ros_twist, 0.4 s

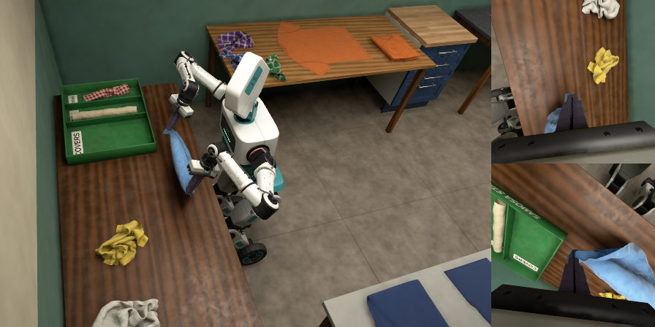R 398 -158 227, 42 0 -91, -39 90 -18, 1. L 401 251 229, 42 0 -91, 91 -1 42, 2. Base. Camera 686 1254 1606, -31 -59 -74, -93 34 12

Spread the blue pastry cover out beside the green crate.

right_twist: {linear: {x: 0.067, y: 0.000, z: -0.074}, angular: {x: -0.01, y: -0.01, z: 0.00}}
right_gripper: {position: 0.000}
left_twist: {linear: {x: 0.066, y: 0.001, z: -0.073}, angular: {x: 0.00, y: 0.00, z: 0.00}}
left_gripper: {position: 0.000}
cmd_vel: {linear: {x: 0.000, y: 0.000}, angular: {z: 0.000}}
